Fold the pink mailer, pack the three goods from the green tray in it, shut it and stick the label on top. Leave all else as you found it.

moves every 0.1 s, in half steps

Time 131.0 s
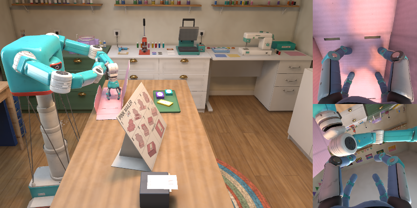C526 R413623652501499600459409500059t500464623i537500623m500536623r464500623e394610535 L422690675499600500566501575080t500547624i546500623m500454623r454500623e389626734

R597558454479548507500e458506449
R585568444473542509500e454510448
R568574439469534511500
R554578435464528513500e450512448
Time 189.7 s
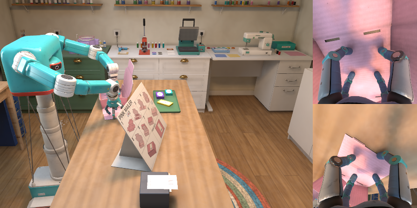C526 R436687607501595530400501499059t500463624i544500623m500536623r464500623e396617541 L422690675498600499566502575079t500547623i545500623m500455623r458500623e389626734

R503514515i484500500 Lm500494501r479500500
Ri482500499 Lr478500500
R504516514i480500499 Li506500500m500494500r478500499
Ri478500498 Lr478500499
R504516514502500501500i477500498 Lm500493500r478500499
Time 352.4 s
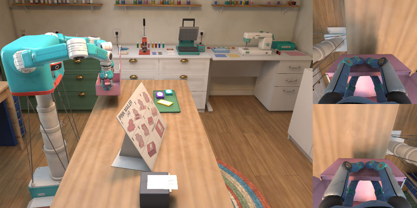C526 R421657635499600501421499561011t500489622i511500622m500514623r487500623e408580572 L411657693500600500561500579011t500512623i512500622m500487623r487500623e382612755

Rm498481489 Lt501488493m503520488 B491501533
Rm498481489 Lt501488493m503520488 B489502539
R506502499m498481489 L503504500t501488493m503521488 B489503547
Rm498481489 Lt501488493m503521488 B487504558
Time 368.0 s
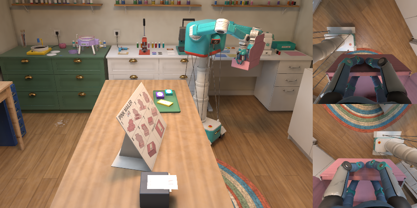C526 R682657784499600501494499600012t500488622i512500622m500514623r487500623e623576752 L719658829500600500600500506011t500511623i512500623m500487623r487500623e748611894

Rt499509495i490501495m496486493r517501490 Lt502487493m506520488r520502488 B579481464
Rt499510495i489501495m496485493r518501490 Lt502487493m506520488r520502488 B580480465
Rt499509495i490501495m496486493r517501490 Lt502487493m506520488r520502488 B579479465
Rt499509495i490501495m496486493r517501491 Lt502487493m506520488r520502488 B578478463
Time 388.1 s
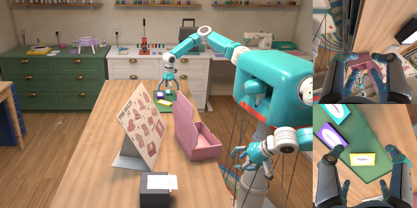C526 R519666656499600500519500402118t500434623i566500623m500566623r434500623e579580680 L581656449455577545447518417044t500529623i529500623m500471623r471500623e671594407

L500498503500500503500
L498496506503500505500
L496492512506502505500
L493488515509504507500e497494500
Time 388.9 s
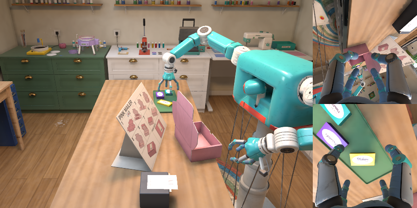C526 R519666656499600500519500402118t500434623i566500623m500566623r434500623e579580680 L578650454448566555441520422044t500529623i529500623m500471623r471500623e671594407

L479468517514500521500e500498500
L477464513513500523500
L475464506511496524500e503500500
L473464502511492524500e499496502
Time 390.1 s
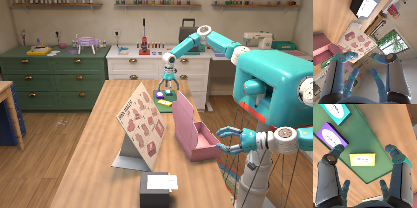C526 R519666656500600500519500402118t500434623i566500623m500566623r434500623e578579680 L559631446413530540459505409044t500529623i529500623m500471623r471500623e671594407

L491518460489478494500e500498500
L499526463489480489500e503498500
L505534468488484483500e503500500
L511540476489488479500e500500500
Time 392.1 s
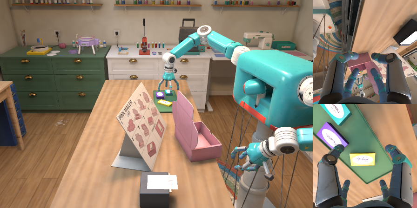C526 R519666656499600500519500402118t500434623i566500623m500566623r434500623e578579680 L581656449454576545448517417044t500529623i529500623m500471623r471500623e672595407

L505502504
hold
hold
hold
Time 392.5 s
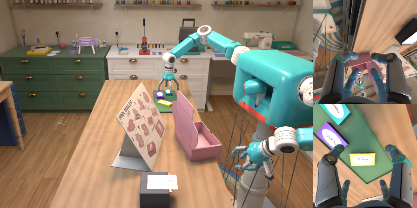C526 R519666656499600500519500402118t500434623i566500623m500566623r434500623e578579680 L581656449455577545447518417044t500529623i529500623m500471623r471500623e672595407

hold
hold
L500500500
hold
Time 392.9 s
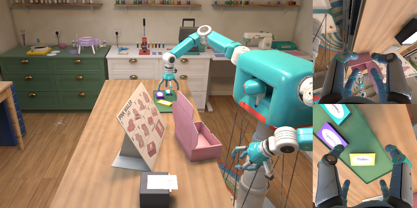C526 R519666656499600500519500402118t500434623i566500623m500566623r434500623e578579680 L581656449454577545447518417044t500529623i529500623m500471623r471500623e672595407

hold
L501502498
hold
R500506497t500505500i496500500m500496500r504500500
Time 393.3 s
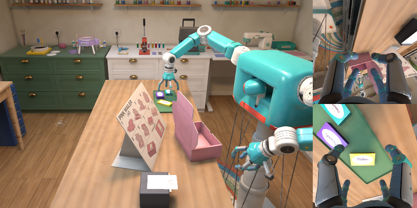C526 R519666656499600500519500402118t500434623i566500623m500566623r434500623e578579680 L581656449454577545447518417044t500529623i529500623m500471623r471500623e672595407

R493526489i495500500m500495500r505500500
R486548482498498499500t500505500m500495500r505500500
R485560478t500503500i497500500m500497500r504500500
R485562478500498500500i498500500m500498500r502500500
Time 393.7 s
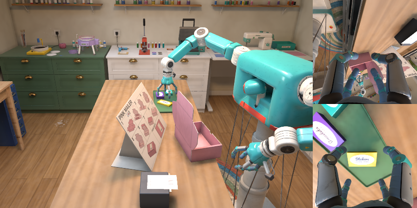C526 R516674653500600500520500402107t500440623i561500623m500561623r439500623e573583676 L581656449454577545447518417044t500529623i529500623m500471623r471500623e672595407

R491562485t500500501i495500501m500495501r505500501
R498562496t500509501i482500501m500481501r518500501
R502550501t500502500i496500501m500495501r505500501
R502536501t500499499i504500499m500504499r496500499
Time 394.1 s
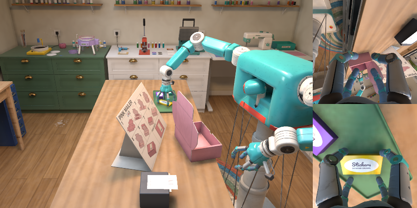C526 R515687651500600500521500402091t500445624i550500624m500549624r450500624e567589673 L581656449454577545447518417044t500529623i529500623m500471623r471500623e672595407

R502518501
Rr493500499
Rr495500499
Rr498500500
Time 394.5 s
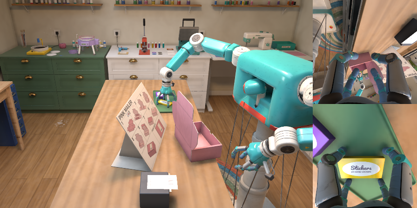C526 R515689651500600500520500402105t500440623i559500623m500559623r442500623e567590673 L581656449454577545447518417044t500529623i529500623m500471623r471500623e672595407

Rt500509500i496500500m500495500r504500500
Rt500508500i495500500r505500500
Rt500505500i495500500m500494500
Rt500501500i495500500m500495500r505500500
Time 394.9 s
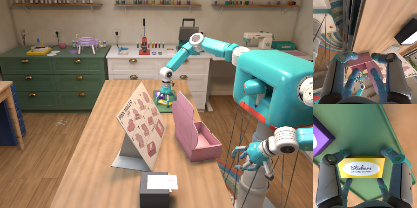C526 R515689651500600500520500402093t500448623i555500623m500554623r445500623e567590673 L581656449454577545447518417044t500529623i529500623m500471623r471500623e672595407

Ri495500500m500495500r506500500
Ri495500500m500495500
Rt500502500i495500500m500495500r505500500
Rt500503500i495500500m500495500r506500500
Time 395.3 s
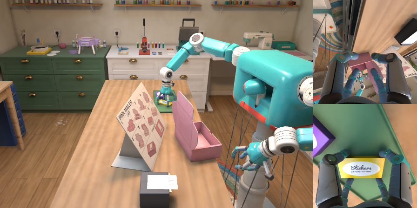C526 R515689651500600500520500402088t500448623i550500623m500549623r449500623e567590673 L581656449454577545447518417044t500529623i529500623m500471623r471500623e672595407

Rt500504500i495500500m500495500
Ri495500500m500495500r506500500
Rt500503500i500500501m500500501r505500500
Rt500503500r505500500
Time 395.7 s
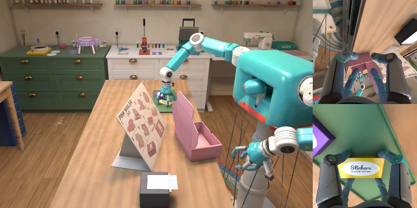C526 R515689651500600500521500402082t500451623i548500623m500547623r453500623e567590673 L581656449454577545447518417044t500529623i529500623m500471623r471500623e672595407

Ri494500500m500494500r505500500
Rt500510499i481500497m500482497r515500498
Rt500517498i471500494m500471494r526500495
Rt500520497i470500493m500470493r529500494
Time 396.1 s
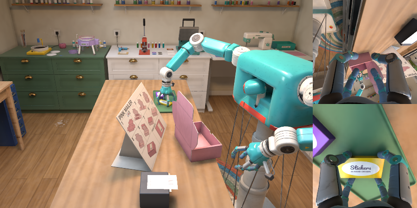C526 R515689651500600500520500402077t500453623i546500623m500544623r456500623e567590673 L581656449454577545447518417044t500529623i529500623m500471623r471500623e672595407

hold
Rt500518497r526500494
hold
hold
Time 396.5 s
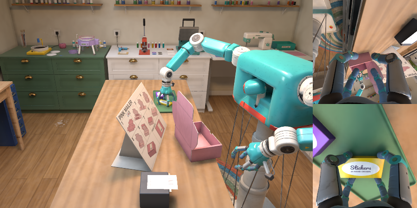C526 R515689651500600500520500402076t500454623i545500623m500543623r457500623e567590673 L581656449454577545447518417044t500529623i529500623m500471623r471500623e672595407

R500452500500492500500e512470507
R501402498500484500500e530444516
R506386482500482500500
R515402461500480500500
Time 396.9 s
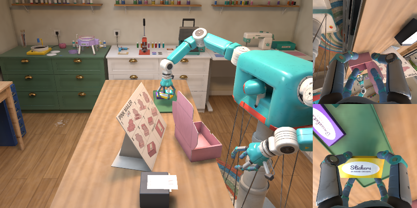C526 R516672649500600500529500404076t500454623i545500623m500543623r457500623e572582675 L581656449454577545447518417044t500529623i529500623m500471623r471500623e672595407

R522434431500478500500
R527470404501480498500
R532490388501482498500
R534496386500482500500e464488461
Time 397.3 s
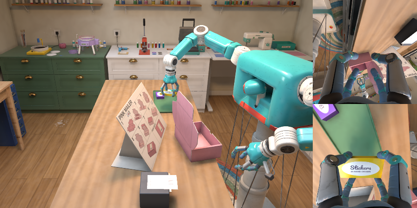C526 R521663630500600500544500410076t500454623i545500623m500543623r457500623e570578672 L581656449454577545447518417044t500529623i529500623m500471623r471500623e672595407

R534500389499482502500m501472493e462486455
R535500388500482500500m501472493e457490445 L502502501
R535500388500482500500m501472493e456494437
R535498388500482500500m501472493e456494430
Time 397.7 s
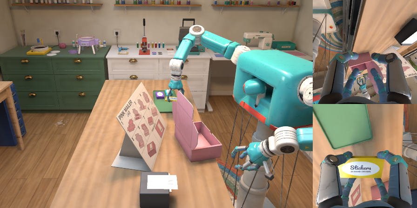C526 R528662605500600500556500417076t500454623i545500623m500543623r457500623e560576660 L581656449454577545447518417044t500529623i529500623m500471623r471500623e672595407

R537500389500484500500m501472493e457496422
R535498388498484499500m502472493e460496418
R534500386498482499500m502472493
R535500388500482500500m502472493
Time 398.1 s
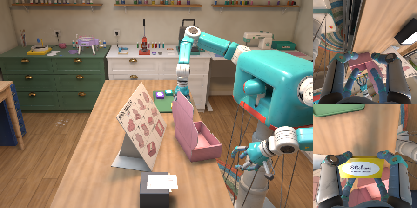C526 R535662580500600500566500425076t500454623i545500623m500543623r457500623e551576642 L581656449454577545447518417044t500529623i529500623m500471623r471500623e672595407

R535498388499482502500m502472493
R535498388499482502500m502472493e482502400
R535500388500482500500m502472493e489504394
R534500386500482500500m502472493e496508395
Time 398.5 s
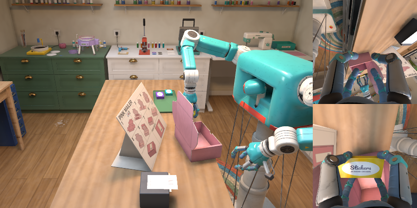C526 R543661555500600501576500435076t500454623i545500623m500543623r457500623e547577619 L581656449454577545447518417044t500529623i529500623m500471623r471500623e672595407

R532500388498482499500m502472493e504510398
R534498389497482500500m502472493
R535500388499482502500m502472493r526501494
R534508392500484500500m502472493r526501494
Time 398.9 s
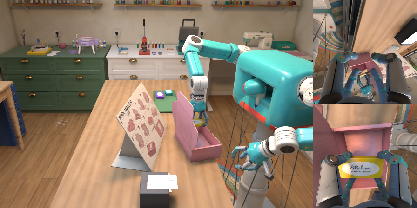C526 R550661530500600500584500446076t500454623i545500623m500543623r457500623e549581597 L581656449454577545447518417044t500529623i529500623m500471623r471500623e672595407

R529540415500488500500m502472493r526501494e524536415
R518570448499492502500i472501493m502472493r526501494e518546438
R509570476i472501493m502472493r526501494e510542465
R503556492i472501493m503472493r526501494
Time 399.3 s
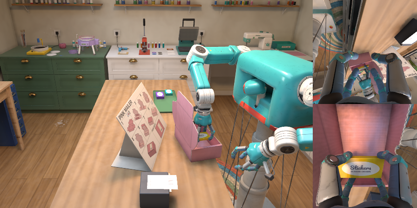C526 R554671517500600501587500451076t500454623i545500623m500543623r457500623e553590583 L581656449454577545447518417044t500529623i529500623m500471623r471500623e672595407

R500550500i472501493m503472493r526501494
R502550501498500499500i472501493m503472493r526501494
R502550501i472501493m503472493r526501494
R500546500i472501493m503472493r526501494
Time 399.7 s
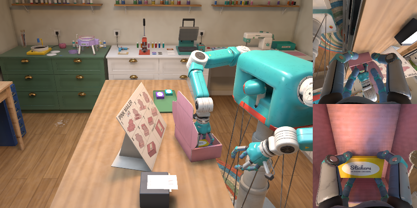C526 R554683517500600500587500451076t500454623i545500623m500543623r457500623e553598581 L581656449454577545447518417044t500529623i529500623m500471623r471500623e672595407

R500528500i472501493m503472493r526501494
Ri472501493m503472493r526501494
Ri472501493m503472493r526501494
Ri472501493m503472493r526501494
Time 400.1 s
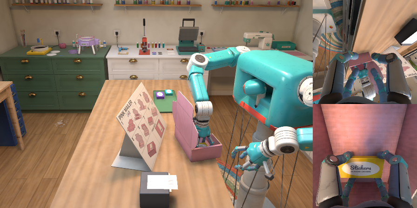C526 R554686517500600500587500451076t500454623i545500623m500543623r457500623e553600581 L581656449454577545447518417044t500529623i529500623m500471623r471500623e672595407

Ri472501493m503472493r526501494
Ri472501493m503472493r526501494
R502502501i472501493m503472493r526501494
R502506501i472501493m503472493r526501494
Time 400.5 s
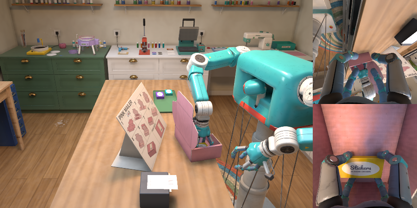C526 R554686517500600500587500451076t500454623i545500623m500543623r457500623e553600581 L581656449454577545447518417044t500529623i529500623m500471623r471500623e672595407

R502510501i472501493m503472493r526501494
R503512500i472501493m503472492r526501493
R501512498i472501493m504472492r526501493
R500510500i472501493m504472493r526501494
